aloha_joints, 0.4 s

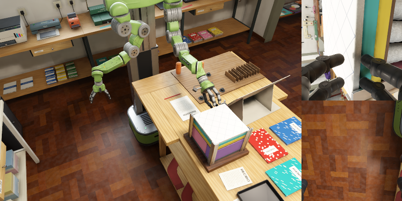R joints 80 -66 90 59 154 89 -17, 128 -474 806, 2 -13 -99, 0 99 -13, 126, tips 18 -74 147, 18 74 147, -18 74 147, -18 -74 147. L joints -10 10 63 34 2 -52 27, 800 106 1091, 89 -1 -46, -46 -1 -89, 21, tips 19 19 146, 18 -18 147, -18 -18 146, -18 19 147. Torso joints 751. Base. Camera 1530 -565 2070, -67 25 -70, 40 92 -6
[-0.175, 0.171, 1.091, 0.596, 0.033, -0.902, 0.474, 0.17, 0.019, 0.019, 0.146, 0.018, -0.018, 0.147, -0.018, -0.018, 0.146, -0.018, 0.019, 0.147, 1.404, -1.152, 1.568, 1.028, 2.687, 1.555, -0.293, 1.00, 0.018, -0.074, 0.147, 0.018, 0.074, 0.147, -0.018, 0.074, 0.147, -0.018, -0.074, 0.147, 0.751, 0.000, 0.000, 0.000]

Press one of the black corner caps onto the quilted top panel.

[-0.176, 0.054, 1.202, 0.663, 0.078, -0.994, 0.467, 0.17, 0.019, 0.019, 0.146, 0.018, -0.018, 0.147, -0.018, -0.019, 0.146, -0.018, 0.019, 0.147, 1.406, -1.153, 1.568, 1.028, 2.687, 1.555, -0.295, 1.00, 0.018, -0.074, 0.147, 0.018, 0.074, 0.147, -0.018, 0.074, 0.147, -0.018, -0.074, 0.147, 0.751, 0.000, 0.000, 0.000]
